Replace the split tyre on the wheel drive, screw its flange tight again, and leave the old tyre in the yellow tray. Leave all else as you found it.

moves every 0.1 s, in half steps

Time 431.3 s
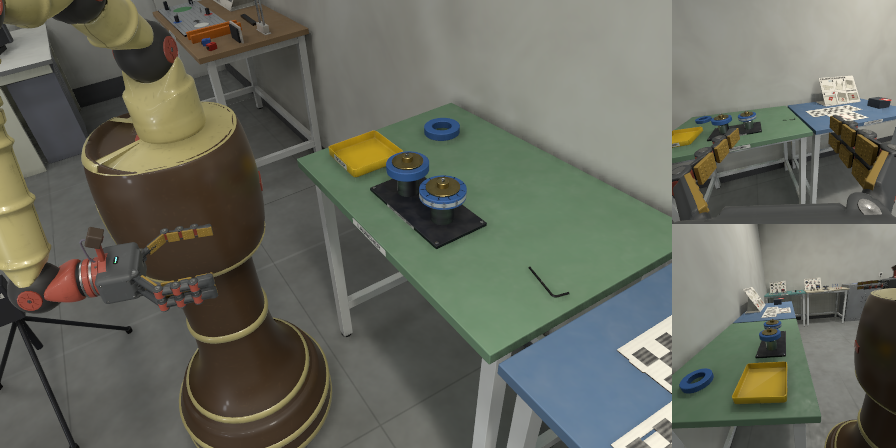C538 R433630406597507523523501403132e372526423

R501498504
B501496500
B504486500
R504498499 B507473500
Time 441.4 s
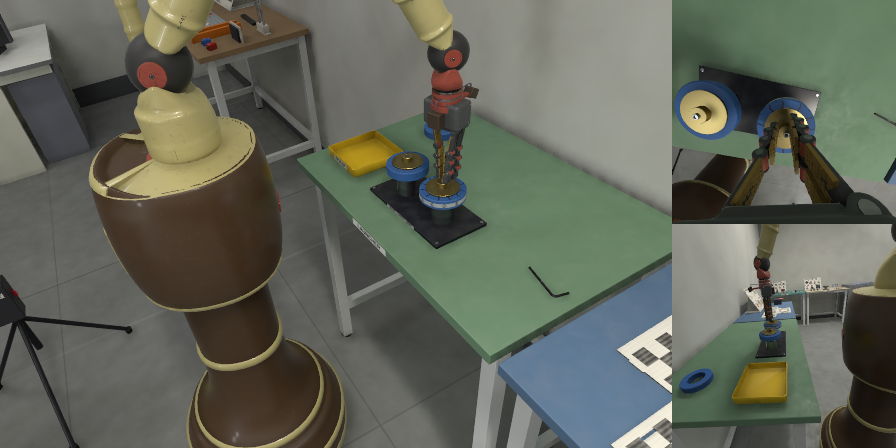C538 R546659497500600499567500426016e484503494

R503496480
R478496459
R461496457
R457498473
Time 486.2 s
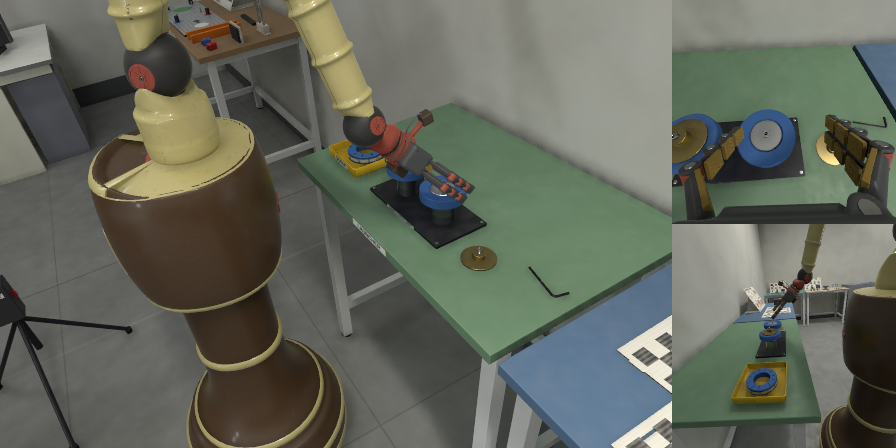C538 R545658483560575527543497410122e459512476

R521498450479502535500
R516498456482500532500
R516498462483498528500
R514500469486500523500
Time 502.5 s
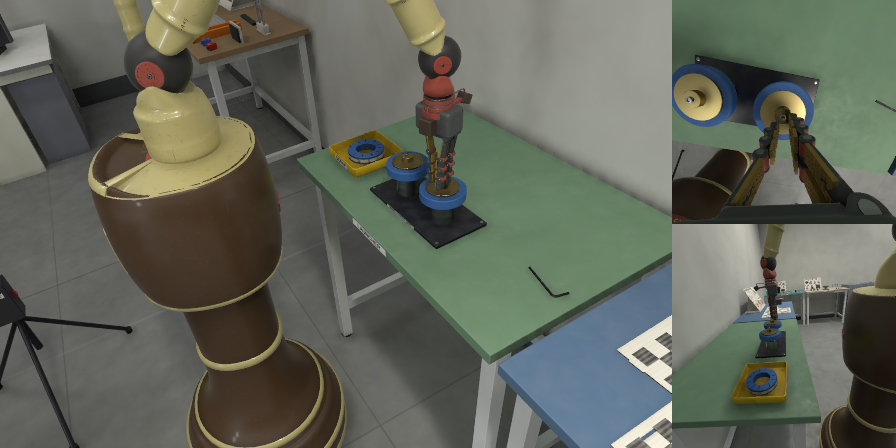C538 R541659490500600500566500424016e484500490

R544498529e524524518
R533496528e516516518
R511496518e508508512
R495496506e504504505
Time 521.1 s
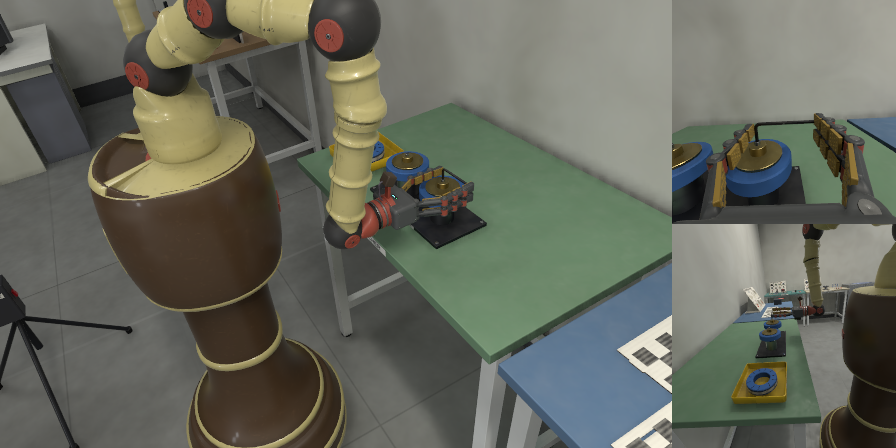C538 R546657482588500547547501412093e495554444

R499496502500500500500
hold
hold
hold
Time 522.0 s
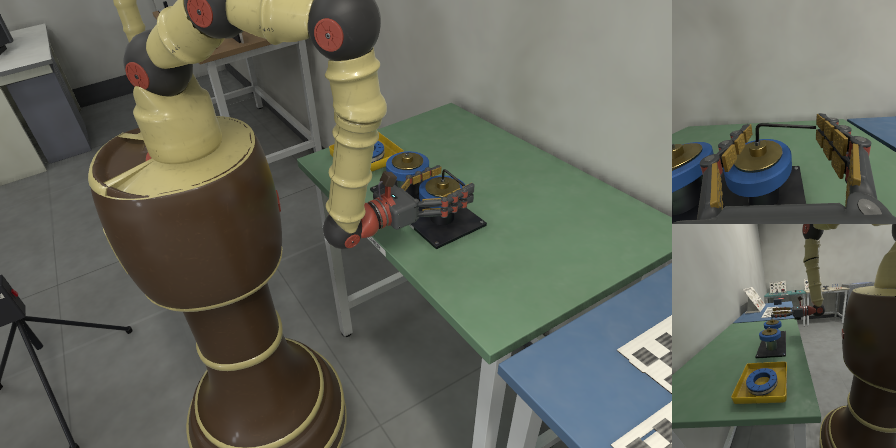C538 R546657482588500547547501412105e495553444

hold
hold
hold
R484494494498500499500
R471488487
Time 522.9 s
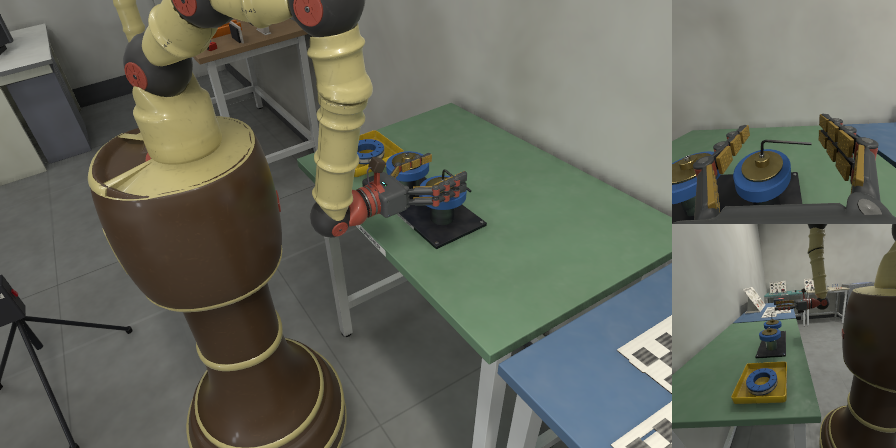C538 R541644480588500547547500412108e490543441

R501414504463496494500
R502452501432494488500
R504480501416490484500
R507494502416486484500
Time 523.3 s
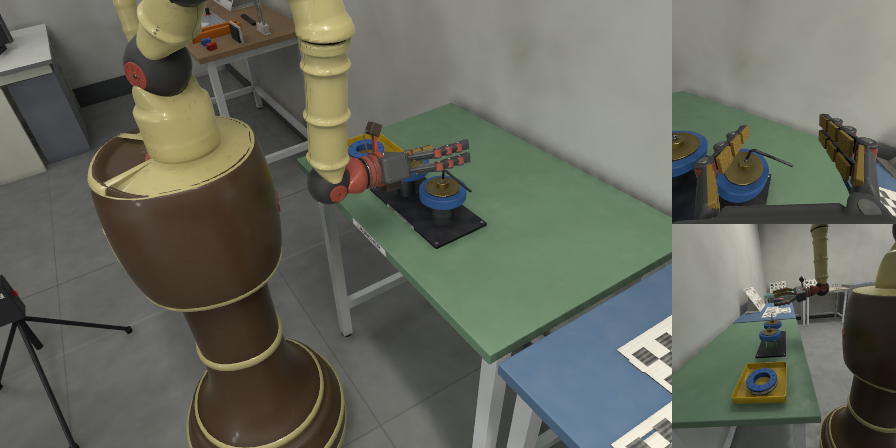C538 R542635480587515548549457424108e482522446

R509500504413480486500
R509504504406474485500
R507504504404468484500
R503502503406464483500
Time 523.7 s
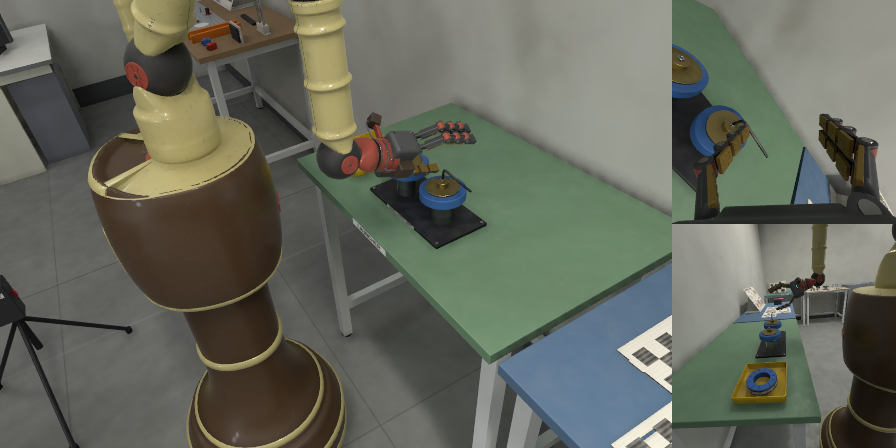C538 R544637480581534548551420469108e475509453

R502502501408458485500e474446541
R502502501409454487500
R504502501411448488500
R502502501416444489500
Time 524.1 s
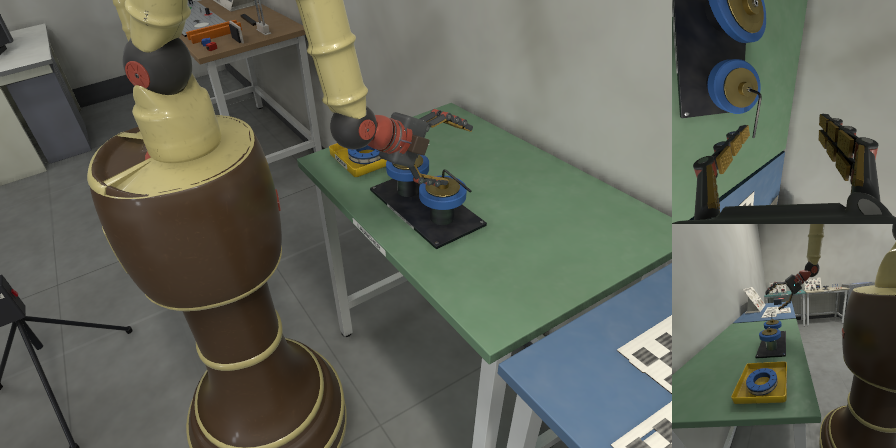C538 R545638480571555544539417540108e469499461

R502502501420438490500
R503502503423434491500
R504502501427430492500
R503504503431426493500
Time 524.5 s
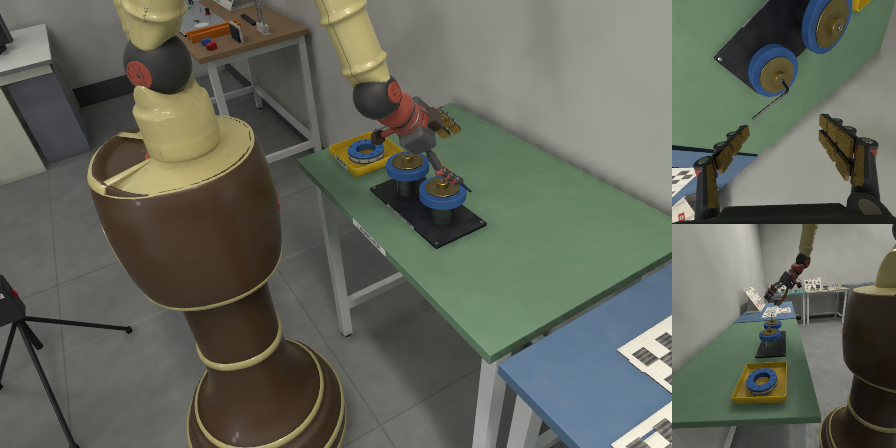C538 R546639480555575538496458590108e465493468

R502504501436422495500
R505504503439418497500
R504504501443416498500
R503506503448414500500
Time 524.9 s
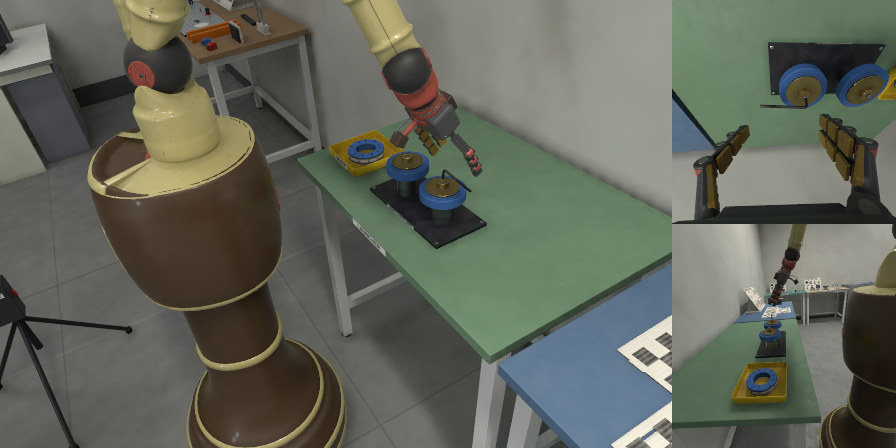C538 R548641480539587531447493585108e467491473

R501504504455410503500
R501504502458408506500
R500504500462406507500
R498506501467406509500
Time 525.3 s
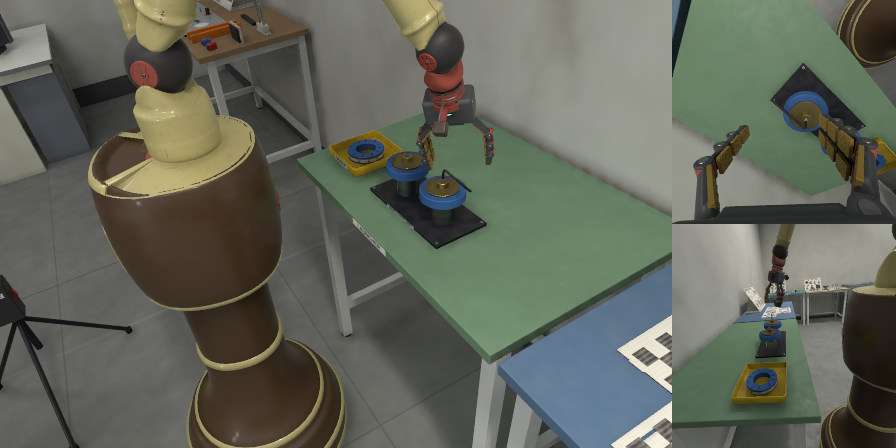C538 R549642480517596521404512524108e472492477

R496506501474404512500
R497506503479406514500
R501510502485418515500
R502516501491436513500
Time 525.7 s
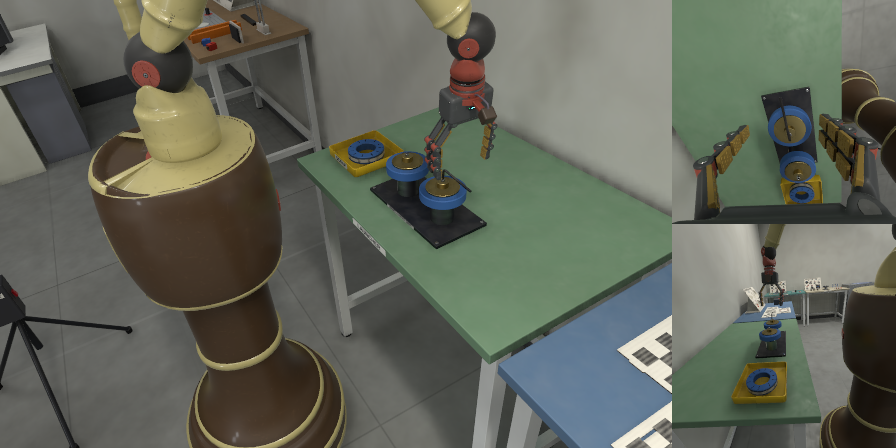C538 R550644480497599512408502462108e479497480

R501518502496464507500
R498516501
R494508502
R494502502
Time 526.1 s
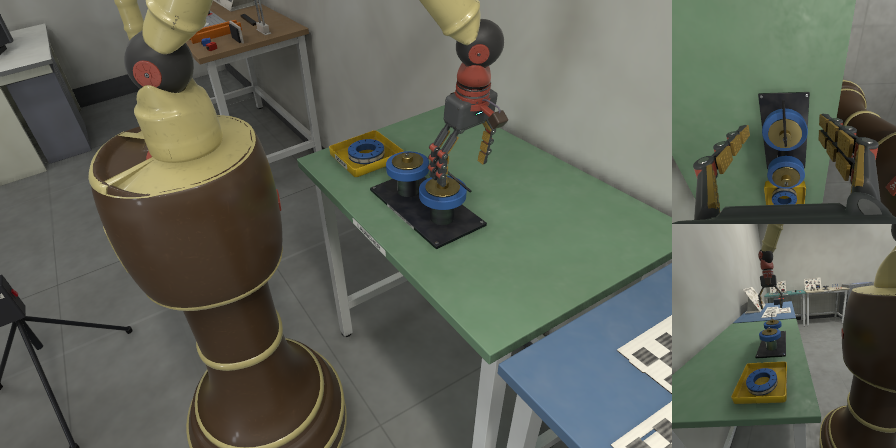C538 R550647480494599511412500452108e483500481

hold
hold
hold
hold
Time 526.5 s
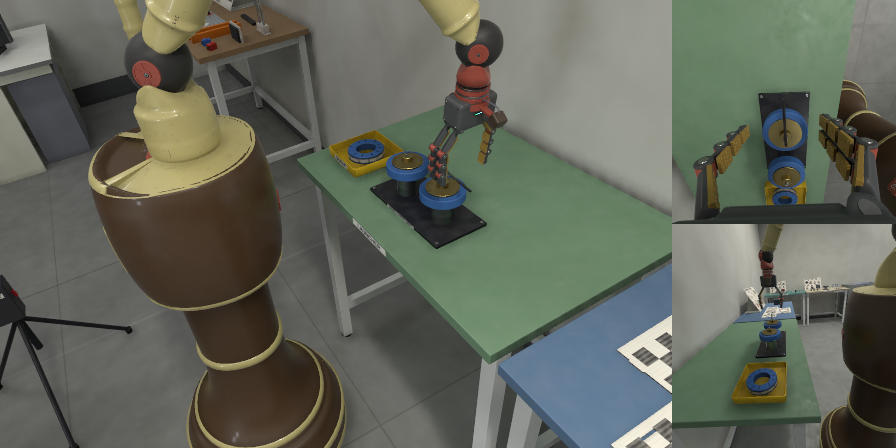C538 R550647480494599511412500453108e483501481

R498506501498498499460
R498516499496498499460
R498524501496498499460
R500524500
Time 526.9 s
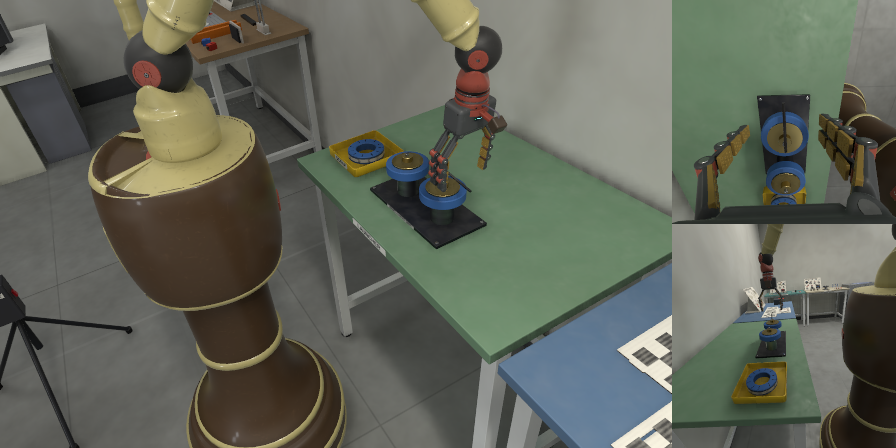C538 R551651480494599509413499451105e485502481

R498520501
R496514501499500498460
R496506501499500498460
R496500501500500500460
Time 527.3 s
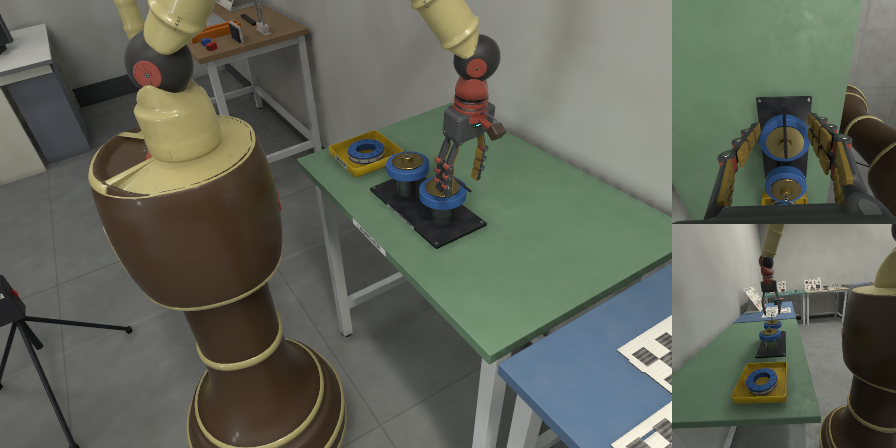C538 R551655480495600508413500451072e486504481

R498496501500500500460
R498496501500502500460
R498496501500500500460
R496496501500500500466
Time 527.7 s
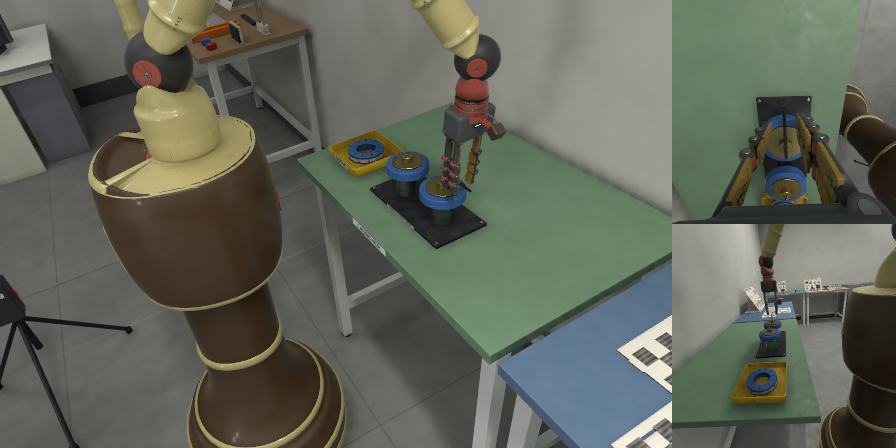C538 R551655480495600508413499452036e486505481

hold
hold
hold
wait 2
R498498501500500500484
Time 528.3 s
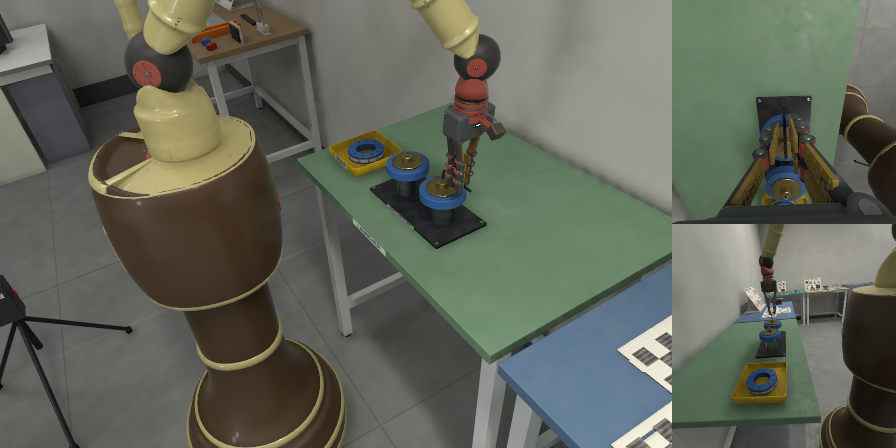C538 R550654480495600508412499452016e486504481

hold
hold
hold
hold
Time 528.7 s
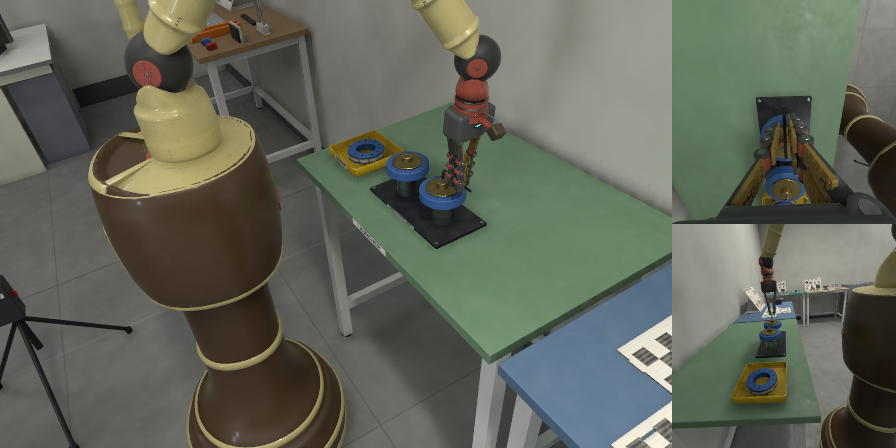C538 R551655480495600508412499452013e486505481

hold
hold
hold
hold
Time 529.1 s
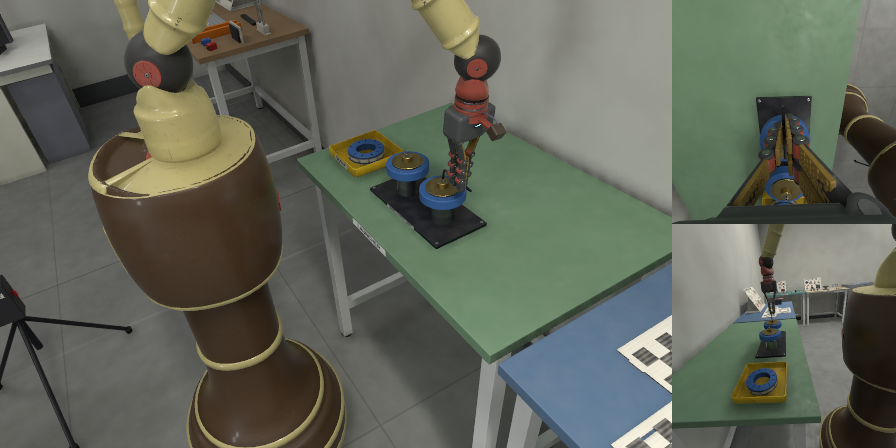C538 R550655480495600508412499452004e486505481

hold
hold
hold
R490490501490512495500
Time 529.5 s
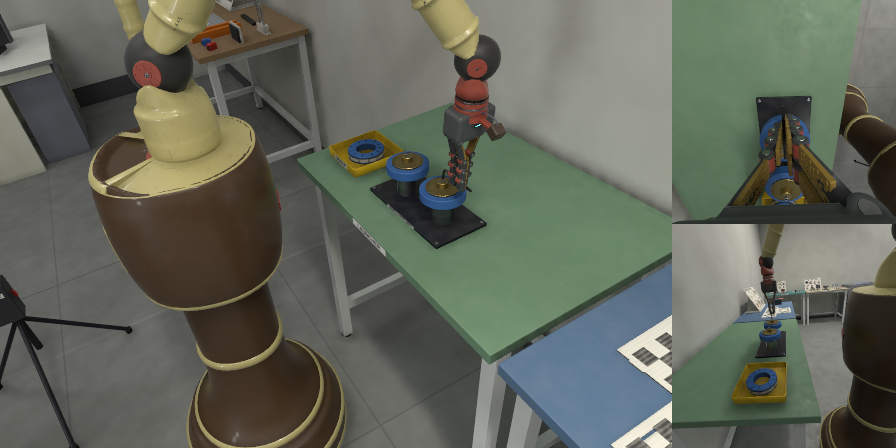C538 R551655480495600508412499452003e486505481

R482486501481528491500
R475488499483546492500
R470492496496558499500
R465498495503566503500
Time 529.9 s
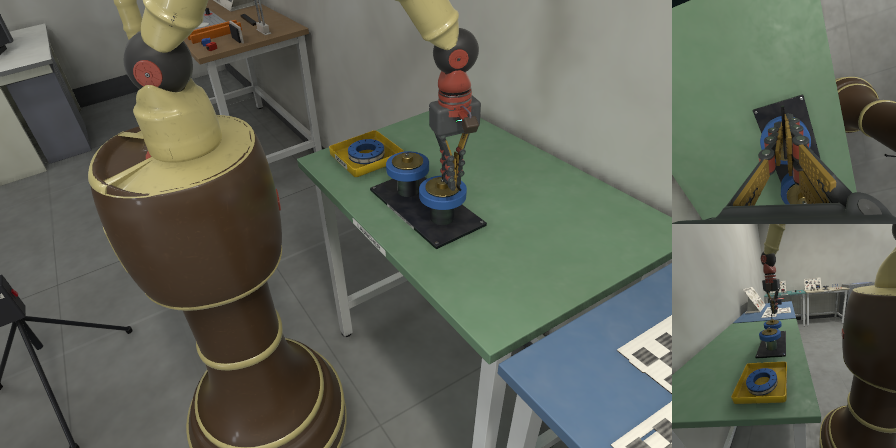C538 R546653480501600499403501478003e482500484

R464498498503568503500
R465498502501568502500
R464498506501566502500
R465498510502566501500
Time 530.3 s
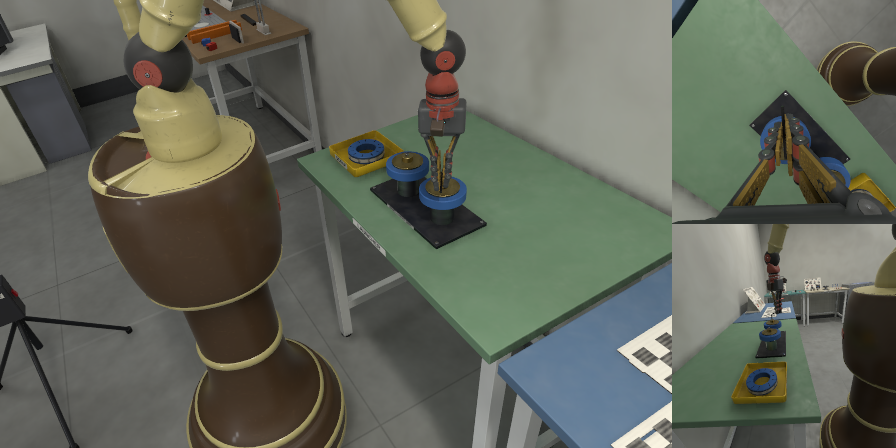C538 R539653480500600499404501529003e479497484

R467498514502568501500
R470498517502568501500
R471498521502568501500
R474498524502568501500
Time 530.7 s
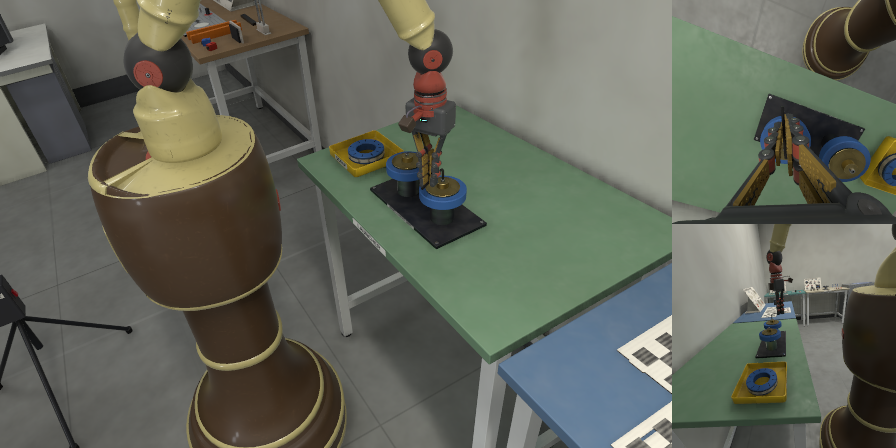C538 R534653482500600499423501564003e476495486

R474498526502568499500
R479498529502568499500
R482498532502570499500
R485498534502570501500
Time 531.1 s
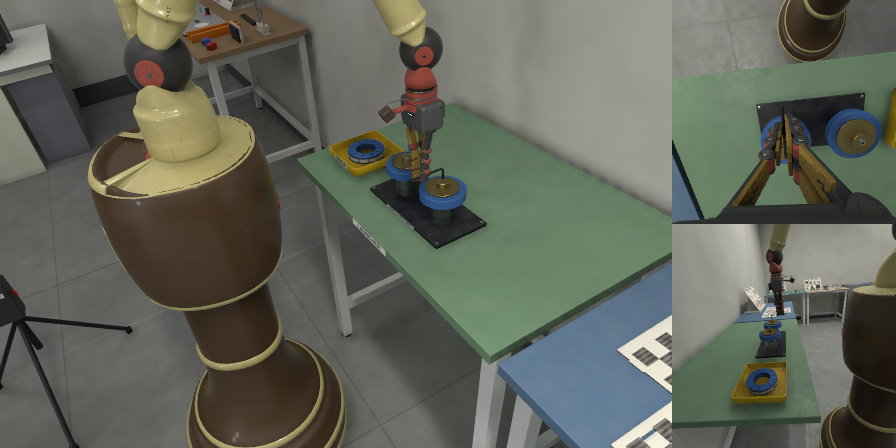C538 R531653488500600498460501591004e475494489

R489500534504570499500
R493500535504568499500
R496500537502570499500
R502498537502570499500
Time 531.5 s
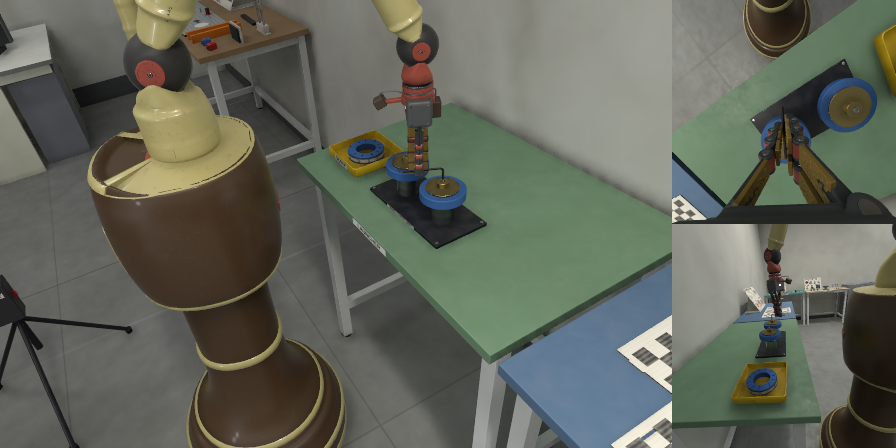C538 R529653494499600499510502599004e474494493

R504500534501568498500
R506500529501558498500
R507500523503544497500
R504498515504526499500
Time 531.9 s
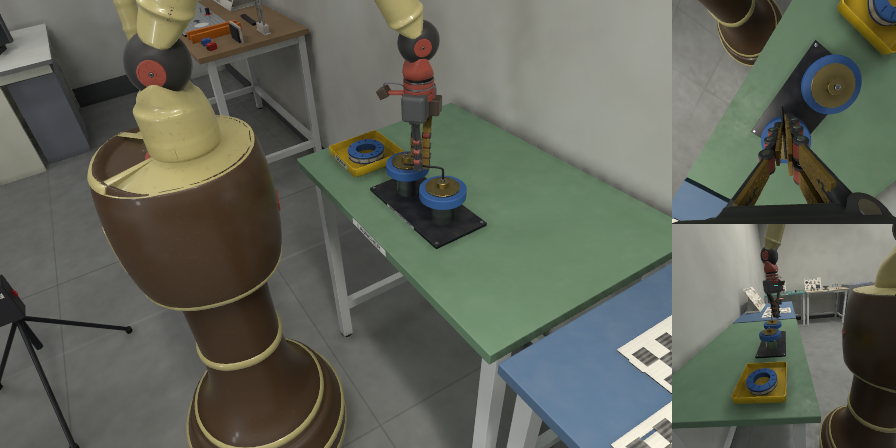C538 R530653499499600499542501591004e475495495

hold
hold
R506500513499526498500
R510500522499546498500
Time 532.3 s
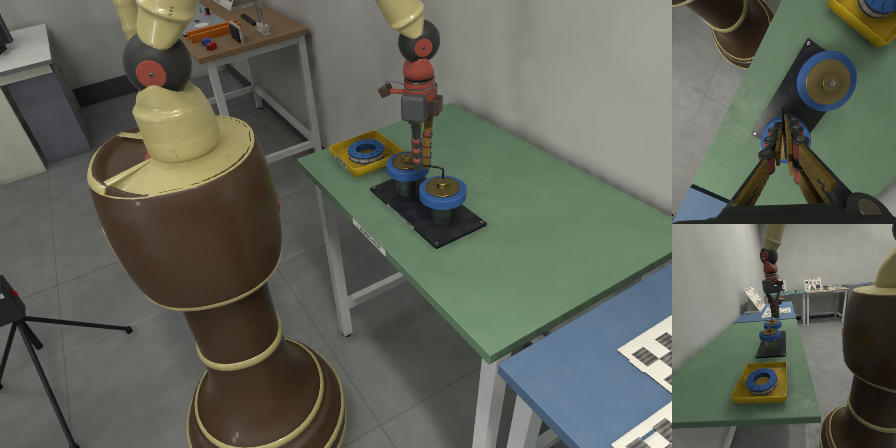C538 R531653500499600500547501588004e475495496

R516500527499556498500
R517500524501558498500
R521500523501558498500
R521500521501554498500
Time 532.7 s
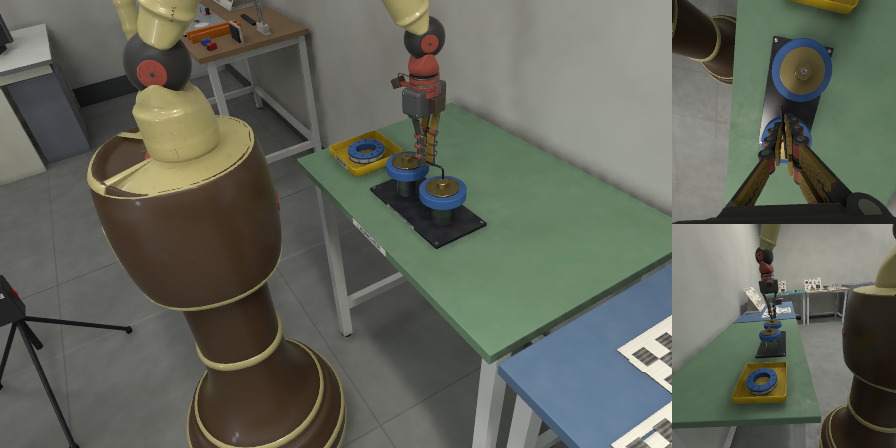C538 R534653504499600499576502566004e476496498

R515500515501538498500
hold
hold
hold
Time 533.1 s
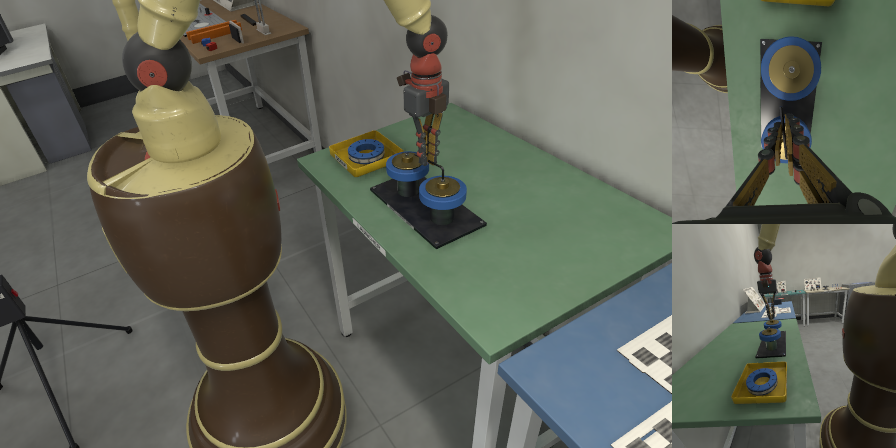C538 R535653505499600499584501555004e477497499

R496498499501484498500
R488498493502466499500
R488492493500472500500
R493486496
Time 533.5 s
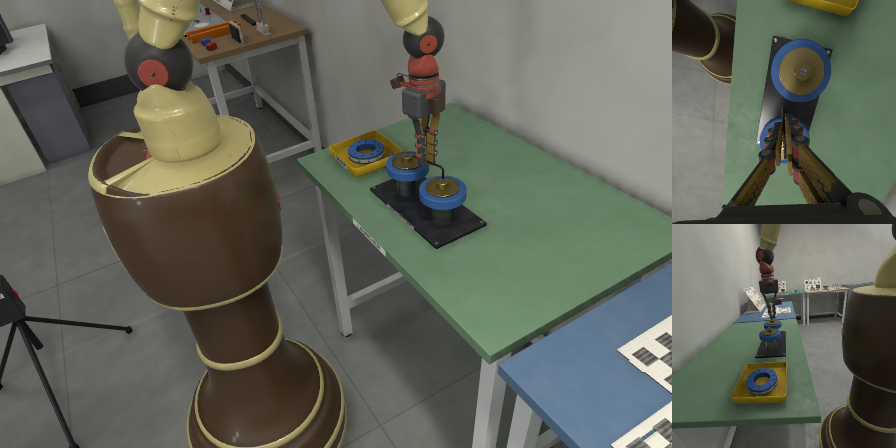C538 R534653504500600499574501567003e476496498

R496476499500496500500
R498468499
R498458499
R502454493502502499500
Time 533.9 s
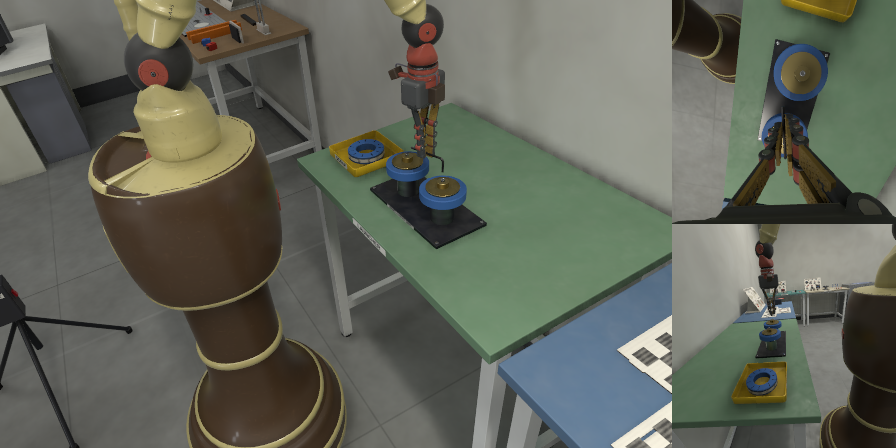C538 R534646504500600500573500568003e472492497

R522470467508508491500
R546494435516512483500
R556520413521516477500
R561534408521516473500
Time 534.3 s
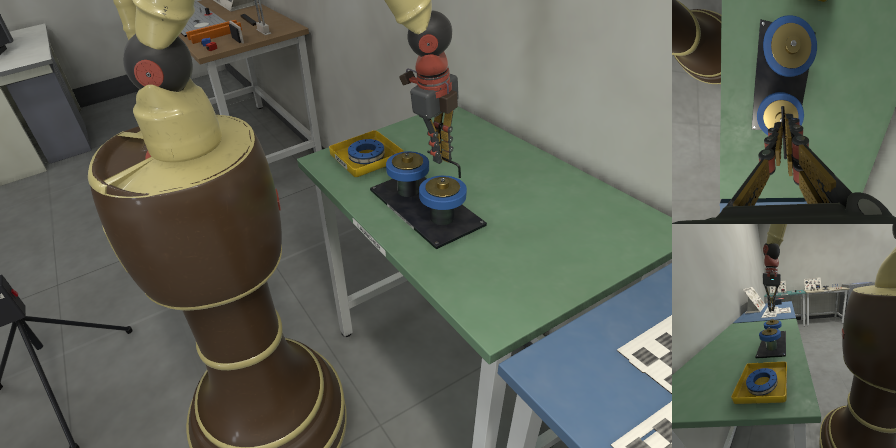C538 R543647491511599510578485560003e472492488

R561544408519516472500
R561548408516514470500
R561550408516514468500
R562550405517516466500
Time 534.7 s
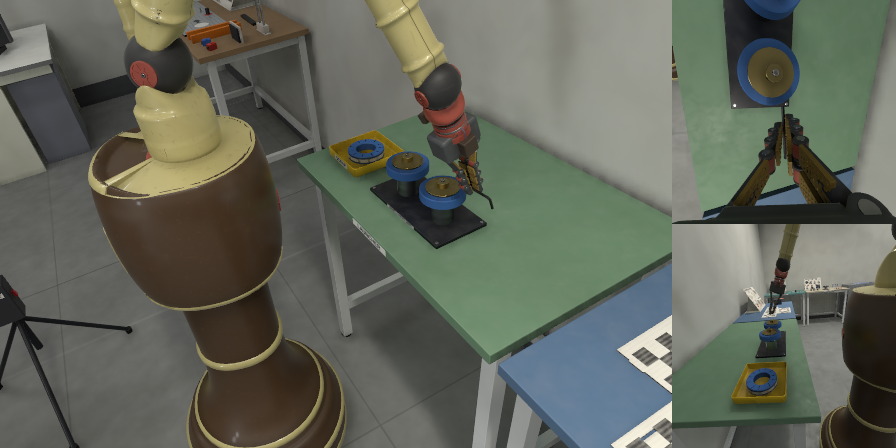C538 R556657473532592521579462549003e477503474

R564550405517516466500
R564552403515516466500
R564552405515518465500
R564552405513518465500
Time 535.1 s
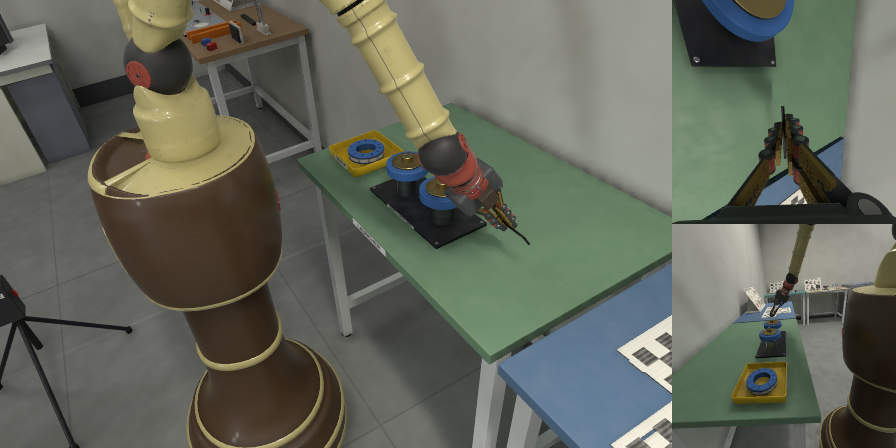C538 R568667456551582527574443536003e477523459

R561550408512518463500
R558548413510516464500
R542552436507512473500
R524552460504508484500
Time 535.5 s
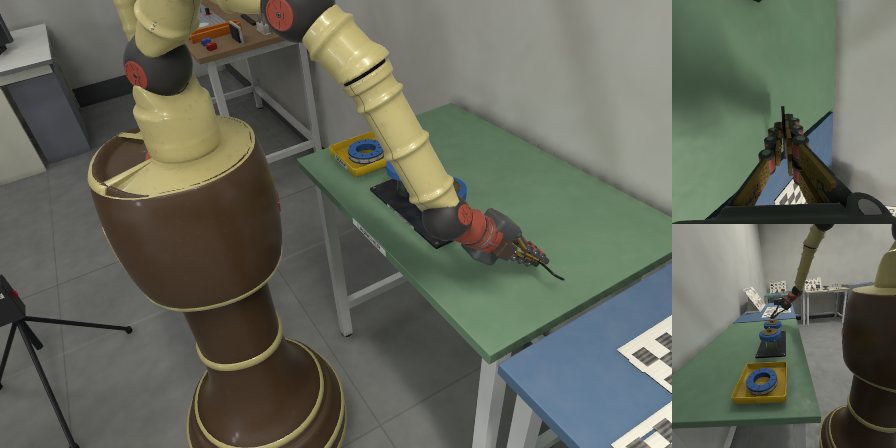C538 R581680437570566527562425523003e478545448

R508542485
R499528498
R497512503
hold
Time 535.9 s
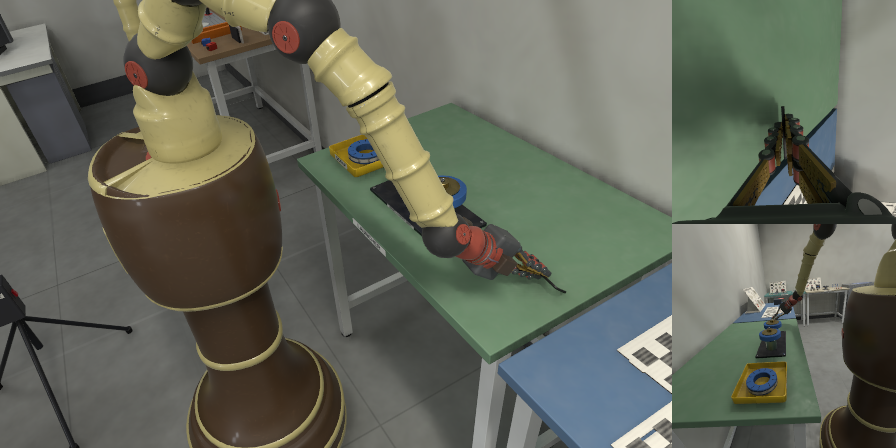C538 R581685436572565526561424522003e479553447

hold
R498498501
R498502501
R499506502
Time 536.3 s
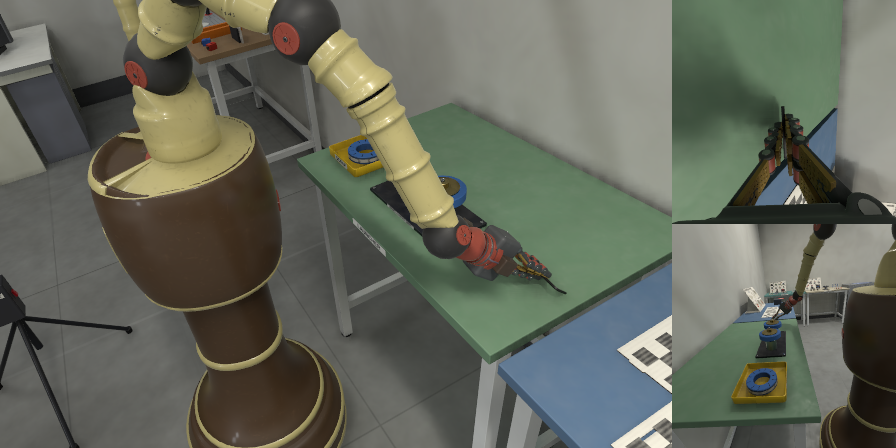C538 R581686436572565526561424522003e479554447

R497508503
R497508503
R496496501
hold
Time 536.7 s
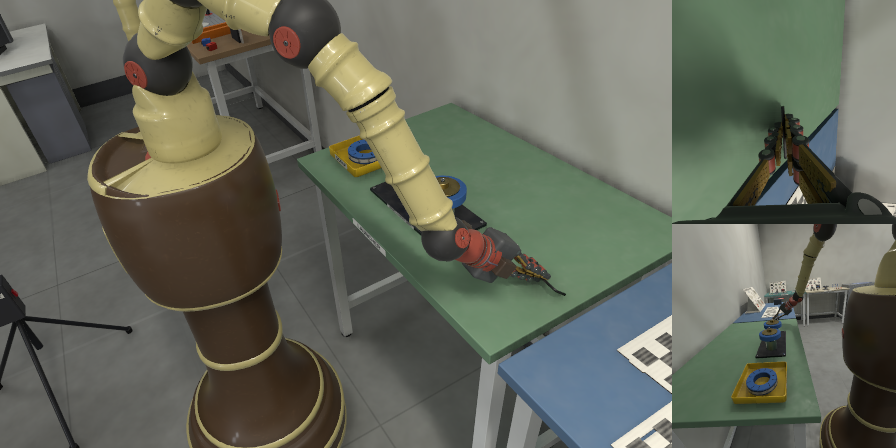C538 R581687436572565526561424522003e480555447

R499494502
hold
hold
hold
R498494501500500500518
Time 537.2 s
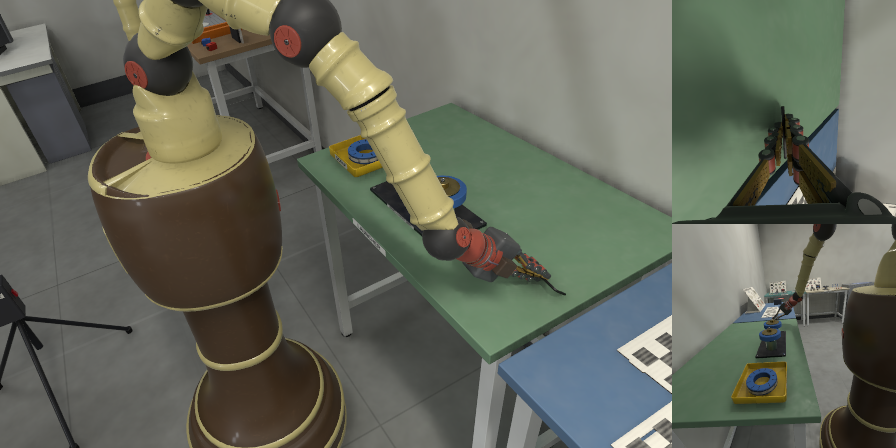C538 R581687436572565526561424522003e480555447

hold
R498496501
hold
hold
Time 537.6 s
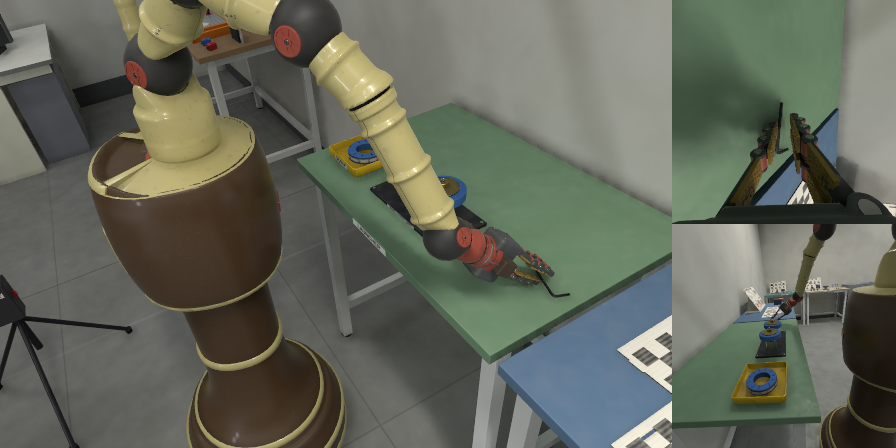C538 R581687436572565526561424522023e480555447

hold
hold
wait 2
R494492502
R492490500
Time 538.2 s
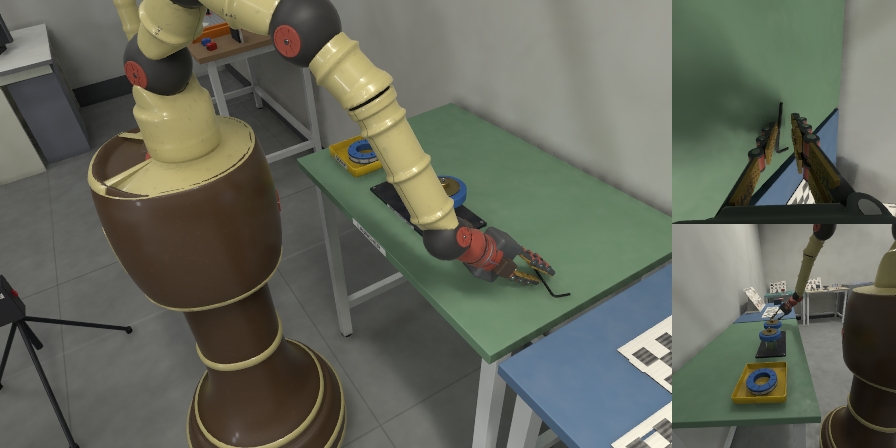C538 R581687436572565526561424522024e480554447

R487488499
R481490499
R477488498
R476486496
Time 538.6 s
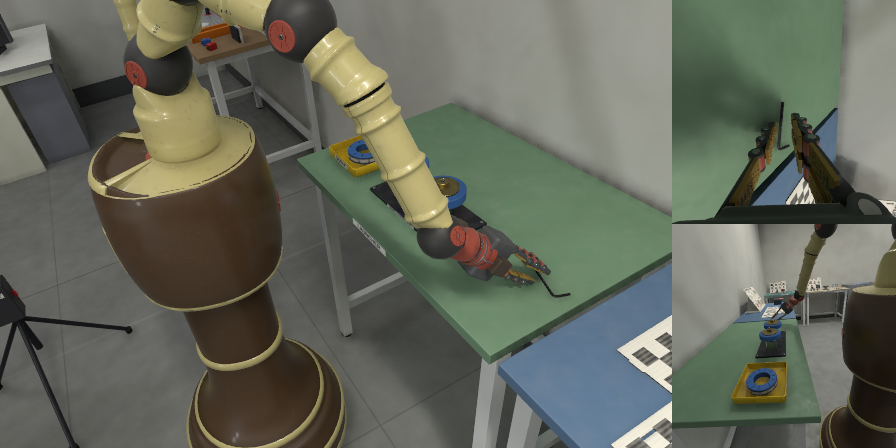C538 R578685436572565526561424522024e478552446

R476476496
R478462496
R483444499
R492426500
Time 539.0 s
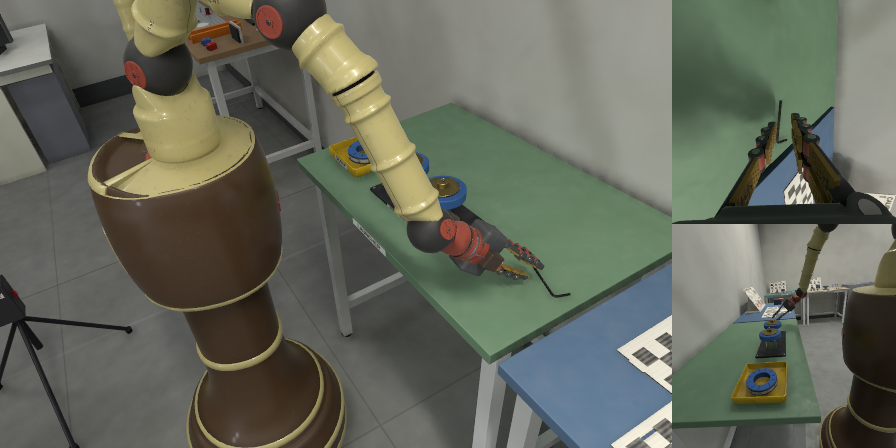C538 R574680435572565526561424522024e474546446

R497434503
R499464502
hold
hold
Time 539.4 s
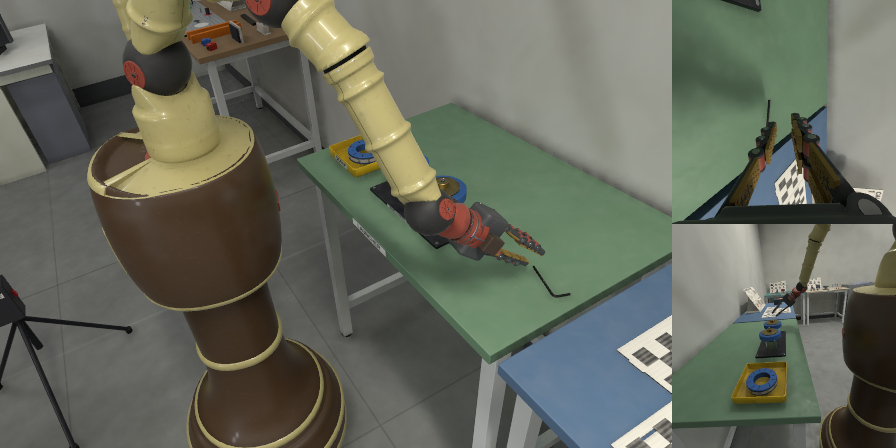C538 R574671435572565526561424522024e473539447

hold
hold
hold
R496492501
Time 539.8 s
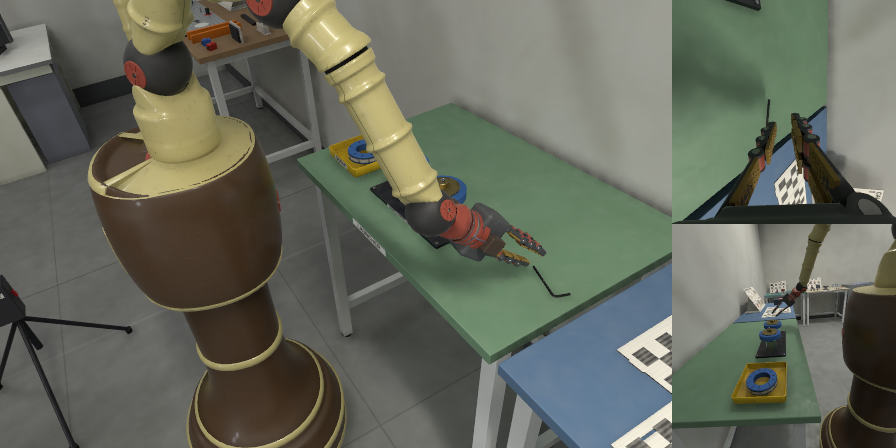C538 R574671435572565526561424522024e473539447

R496494501
hold
hold
hold
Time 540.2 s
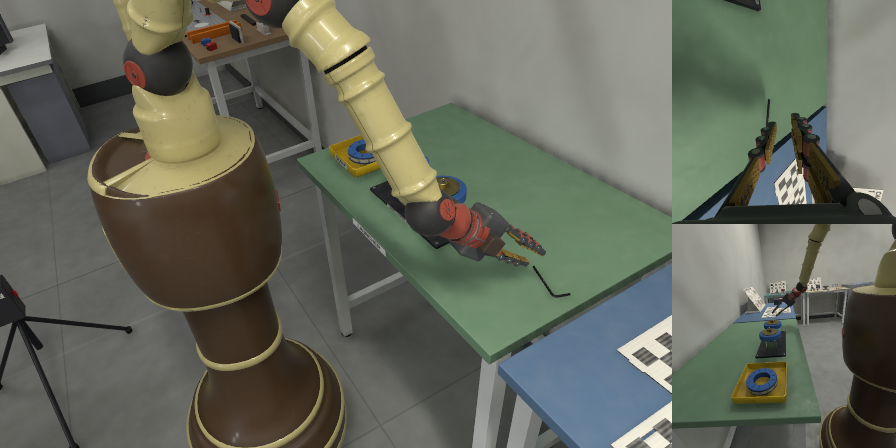C538 R574671435572565526561424522024e472539447

R477456509494502502540
R454418515489504505540
R443392518485506506540
R440398522486506508540
